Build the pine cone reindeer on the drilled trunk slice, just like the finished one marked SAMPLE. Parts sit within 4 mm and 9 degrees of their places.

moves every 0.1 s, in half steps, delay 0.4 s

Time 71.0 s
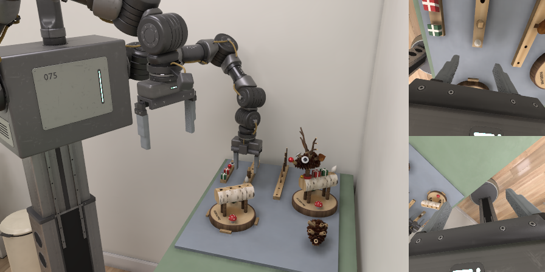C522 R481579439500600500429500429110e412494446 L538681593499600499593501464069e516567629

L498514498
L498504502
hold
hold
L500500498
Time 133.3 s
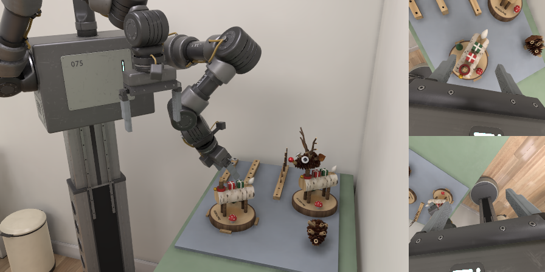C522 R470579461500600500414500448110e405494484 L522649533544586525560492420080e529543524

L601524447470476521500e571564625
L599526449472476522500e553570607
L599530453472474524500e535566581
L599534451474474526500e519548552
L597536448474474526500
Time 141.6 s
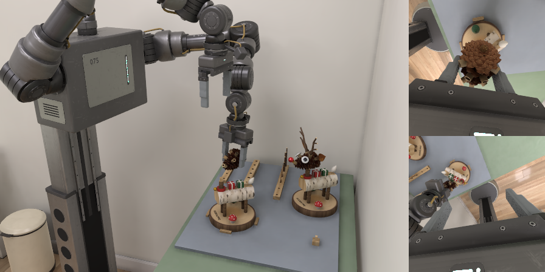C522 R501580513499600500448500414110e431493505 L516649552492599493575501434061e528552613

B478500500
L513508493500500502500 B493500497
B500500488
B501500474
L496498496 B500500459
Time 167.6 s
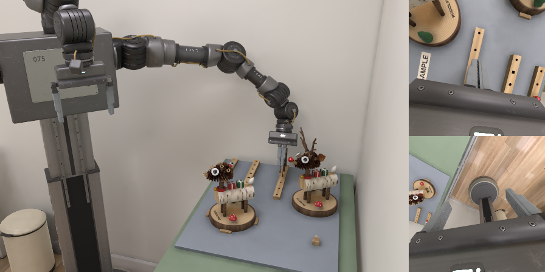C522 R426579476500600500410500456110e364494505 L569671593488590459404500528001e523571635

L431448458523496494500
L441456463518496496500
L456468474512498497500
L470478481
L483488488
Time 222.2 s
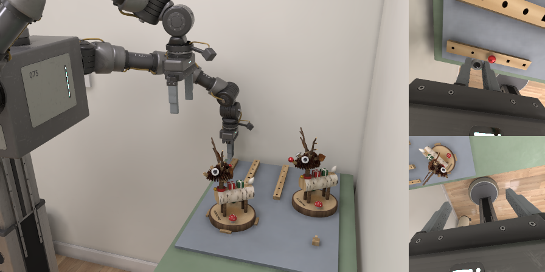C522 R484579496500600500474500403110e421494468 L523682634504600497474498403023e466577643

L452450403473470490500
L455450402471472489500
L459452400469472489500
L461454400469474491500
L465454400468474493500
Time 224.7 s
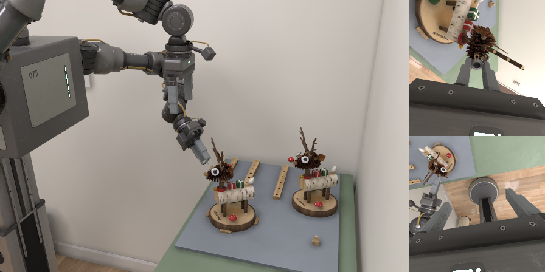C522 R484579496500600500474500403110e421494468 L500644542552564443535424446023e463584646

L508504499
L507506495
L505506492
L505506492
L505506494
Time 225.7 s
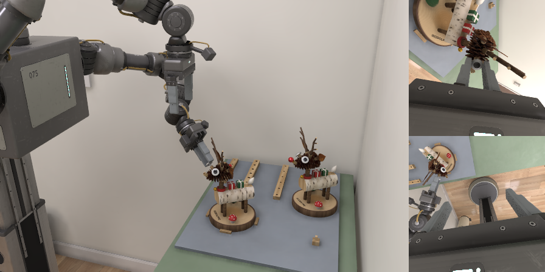C522 R484579496500600500474500403110e421494468 L502646542552564443535424445023e463585644

L500500500
hold
hold
hold
hold
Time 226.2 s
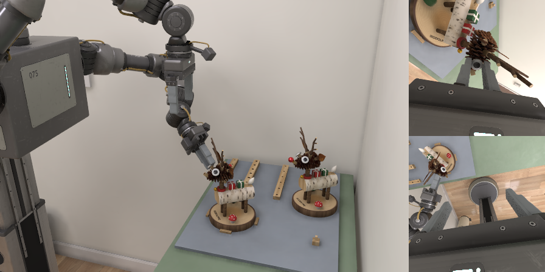C522 R484579496500600500474500403110e421494468 L503647540552564443535424446023e464586643

hold
L500500500500500500512
hold
hold
hold
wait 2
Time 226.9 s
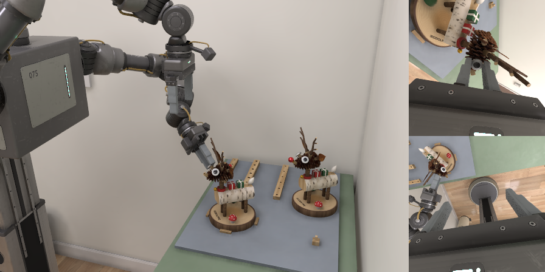C522 R484579496500600500474500403110e421494468 L503647540552564443535424446023e464586643

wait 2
L498498500
L491490509
L482482522502500500500
L475484550508504499500
L471492576514508497500
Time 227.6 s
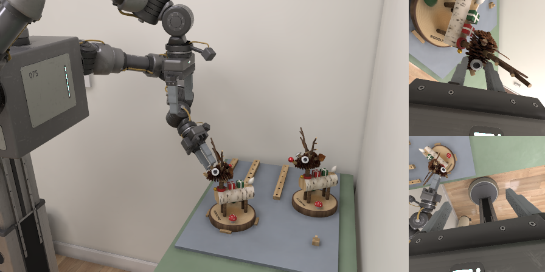C522 R484579496500600500474500403110e421494468 L503647541552564443535424446035e464586643

L479510597524514496500
L490526608532520497500
L504538609534522497500
L512542608534524497500e463474537
L519544602534524497500
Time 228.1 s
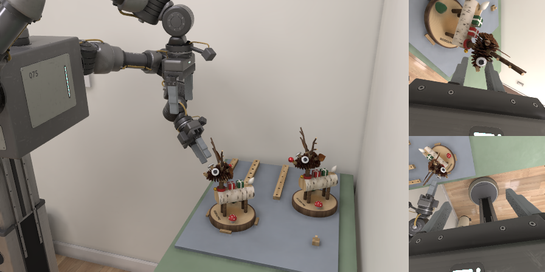C522 R484579496500600500474500403110e421494468 L498645552551567446532427439035e456580654

L525544603534524497500
L527548601534524499500
L531548601534526501500
L533550597534526503500
L537550598534526503500
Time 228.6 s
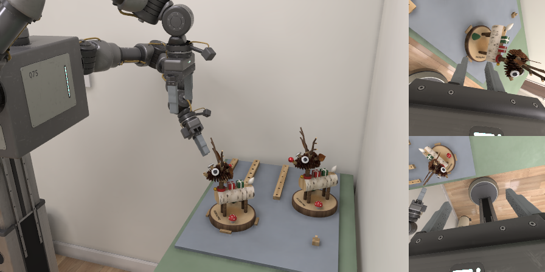C522 R484579496500600500474500403110e421494468 L501654579543580459515448416035e447575663

L540550592532528503500e519498486
L546550592532528503500
L548552589530528505500
L549556585530528507500
L550562573526524506500
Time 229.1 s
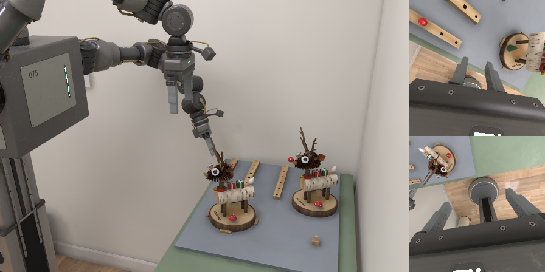C522 R484579496500600500474500403110e421494468 L509667604534590475494475403035e448575662

L547564556518518504500
L533564535512510503500
L517560518506504501500
L504546502
L498532500
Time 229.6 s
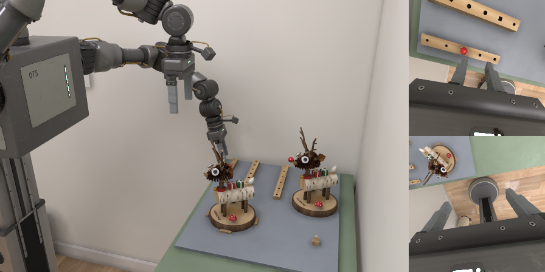C522 R484579496500600500474500403110e421494468 L521681625525596489472497404035e458580652

L498516498
hold
hold
hold
L500500500500500500478
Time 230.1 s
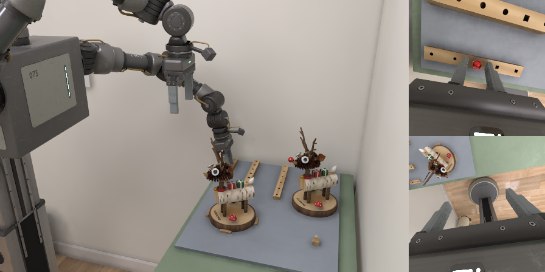C522 R484579496500600500474500403110e421494468 L524693629524597492469500405035e461586647

hold
hold
hold
hold
hold
L500492500
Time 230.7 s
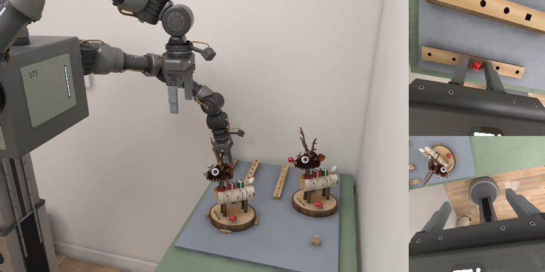C522 R484579496500600500474500403110e421494468 L524694628524597492469500405020e461587647

L500478500
L500456498500502498500
L497432492502508498500
L492414481507518495500
L484408458513536491500
L474412435517550487500e490444521
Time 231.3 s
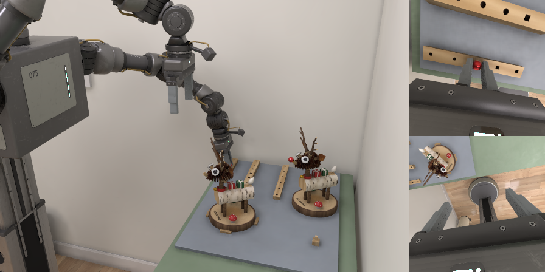C522 R484579496500600500474500403110e421494468 L524691629525597492469500405018e460584649

L467424417521558486500e497456510
L462438408525558486500e509470495
L460450404525558486500e520476480
L461454398527560486500e533476469
L461458400527558486500
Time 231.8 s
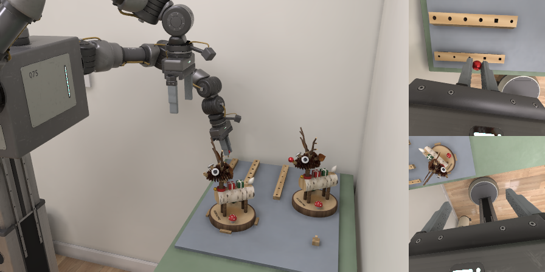C522 R484579496500600500474500403110e421494468 L520670619530595494444512418018e457571655

L461460398529558489500
L457464396531556489500
L457464394533556489500
L457466394533556489500e571470376
L461468394533556489500e570450348
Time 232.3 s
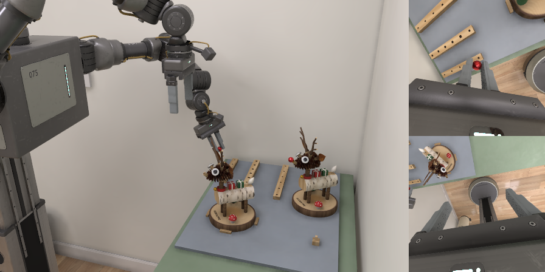C522 R484579496500600500474500403110e421494468 L511658594540592498415536461018e465566646

L459468392535556489500e561424311
L459470394537552489500e541412285
L459468394539552489500e514416272
L459472394539550491500e487432284
L461474394537546493500e460438294
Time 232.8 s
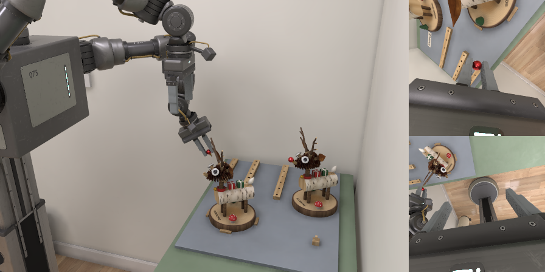C522 R484579496500600500474500403110e421494468 L500649568549587501414548517018e482556613

L471484401529536495500e453458331
L489500423518522496500
L505512448508512499500
L516518479
L518516498
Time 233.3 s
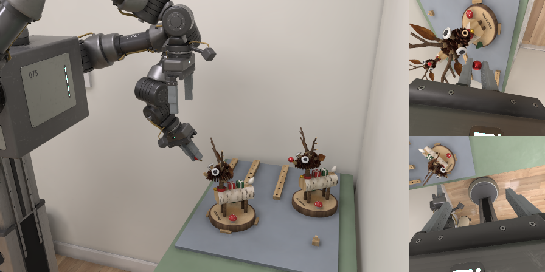C522 R484579495500600500474500403110e421494468 L491642541558582505436541565018e478538561

hold
hold
hold
L498500498
hold
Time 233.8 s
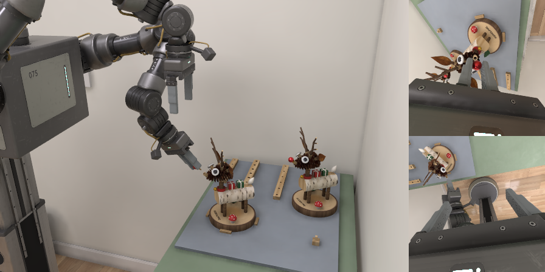C522 R484579496500600500474500403110e421494468 L493645533559581506442537572018e477541556

hold
hold
hold
hold
L498500496
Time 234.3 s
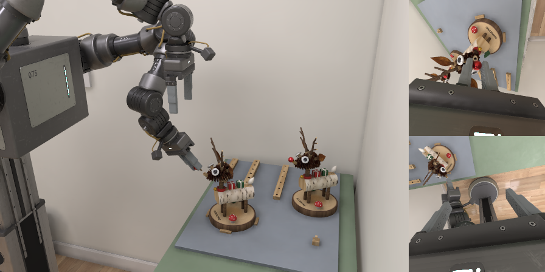C522 R484579495500600500474500403110e421494468 L492645532559581506442538572018e477542556

L501502494
L503506494
L504506496
L506506499
L506506501
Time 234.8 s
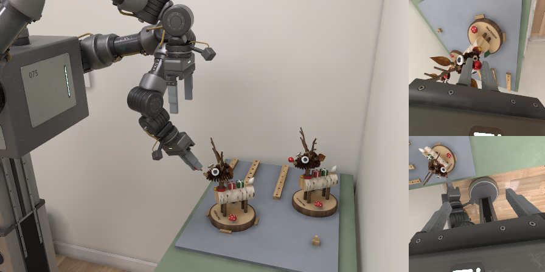C522 R484579496500600500474500403110e421494468 L492645532559581505442538572018e477542556

L506506503
L506506503
L508506503
L508508503
L506508505500502500500
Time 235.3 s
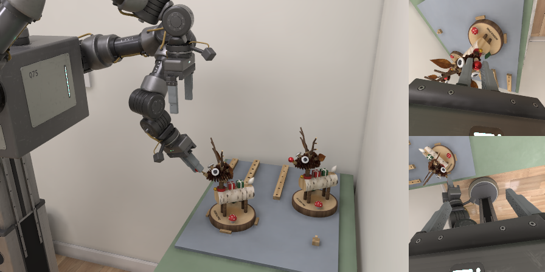C522 R484579496500600500474500403110e421494468 L494647532559581505442538572018e478543556

L506506505500504500500
L506506505
L504504502
hold
L502500500
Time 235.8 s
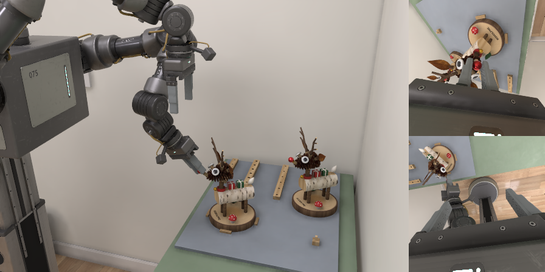C522 R484579496500600500474500403110e421494468 L496649532559581505442538573018e479545558

hold
hold
hold
L500500500500502500512
hold
